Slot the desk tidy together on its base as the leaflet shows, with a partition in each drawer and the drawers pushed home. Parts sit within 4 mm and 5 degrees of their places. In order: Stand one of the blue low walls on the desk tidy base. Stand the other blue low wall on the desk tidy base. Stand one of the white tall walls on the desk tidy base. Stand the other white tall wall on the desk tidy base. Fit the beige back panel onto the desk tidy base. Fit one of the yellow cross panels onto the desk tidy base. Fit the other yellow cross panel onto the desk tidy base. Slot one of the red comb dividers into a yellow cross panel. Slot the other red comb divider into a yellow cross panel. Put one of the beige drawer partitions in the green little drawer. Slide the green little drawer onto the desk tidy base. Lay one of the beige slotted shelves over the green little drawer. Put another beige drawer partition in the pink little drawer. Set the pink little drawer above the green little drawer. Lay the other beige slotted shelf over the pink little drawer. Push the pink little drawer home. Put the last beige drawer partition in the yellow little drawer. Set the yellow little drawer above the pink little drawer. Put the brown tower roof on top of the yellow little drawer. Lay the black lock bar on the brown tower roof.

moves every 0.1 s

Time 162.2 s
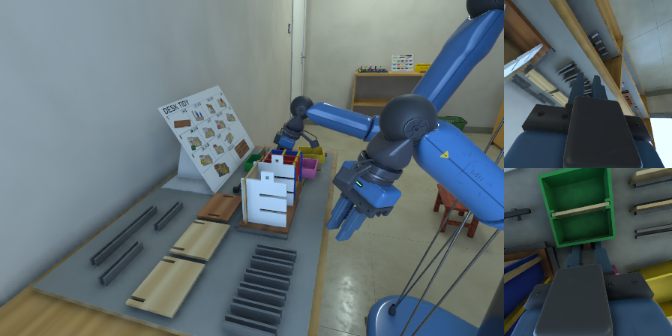C524 R521604484467594511532500595020e616562457 L536581359468594511540524412018e622569345

hold
hold
hold
R501497500
R503486499
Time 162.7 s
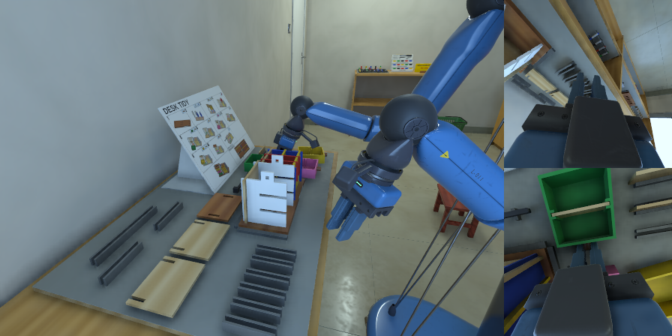C524 R521603484467594511532500595013e616563457 L536581359468594511540524412018e622569345

R507474497500501500500
R519469493
R531471489499502501500
R541477487499503501500
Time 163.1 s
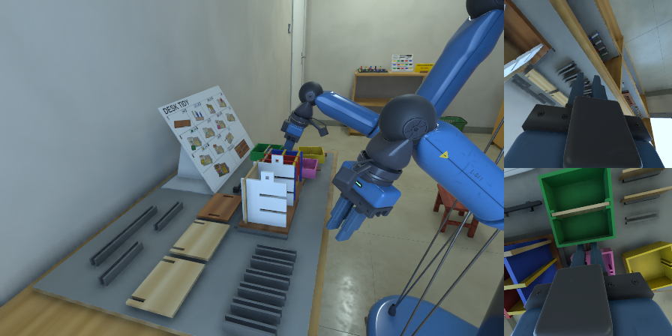C524 R529591481467594511534501594013e621564456 L536581359468594511540524412018e622569345

R546482485500503500500
R548487484500502500500
R549492482500502500500
R548496479500502500500
